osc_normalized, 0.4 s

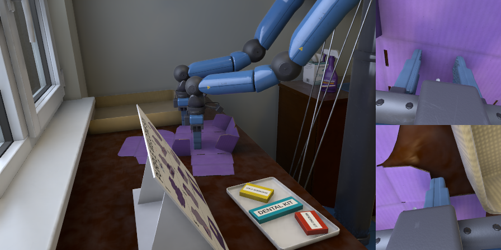R 592 -179 23, 0 -1 -100, -6 -100 1, 0. L 550 37 15, 1 0 -100, -5 -100 0, 50. Base. Camera 595 1161 503, -1 -94 -34, -100 3 -5

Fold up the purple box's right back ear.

[0.007, 0.060, 0.151, 0.000, 0.000, 0.000, 1.00, 0.000, 0.000, 0.000, 0.000, 0.000, 0.000, -0.07, 0.000, 0.000, 0.000]
